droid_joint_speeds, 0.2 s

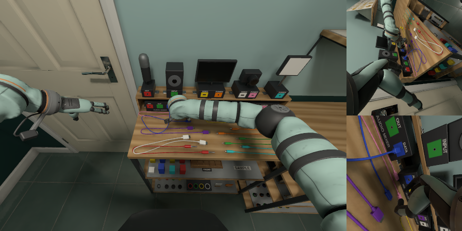R joints 79 28 -78 83 68 -109 101, 576 -83 864, 1 -44 -90, 100 2 0, 11, tips 14 22 90, 14 57 92, 5 36 62. L joints 23 82 -3 128 104 -71 -10, 443 288 1025, 40 17 -90, -37 93 0, 81, tips 13 10 103, 18 -89 104, 3 -90 105. Torso joints 241. Base. Head 0 41. Camera 144 2 1363, 66 0 -75, 0 -100 0

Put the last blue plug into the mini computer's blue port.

[-0.11, -0.14, -0.08, -0.18, -0.22, 0.20, -0.06, 0.86, 0.000, 0.000, 0.000, 0.000, 0.000, 0.000, 0.000, 0.000, 0.000, 0.00, 0.00, 0.00, 0.00, 0.00, 0.00, 0.00, 0.00, 0.000, 0.000, 0.000, 0.000, 0.000, 0.000, 0.000, 0.000, 0.000, 0.000, 0.000, 0.000, 0.00, 0.00, 0.00]
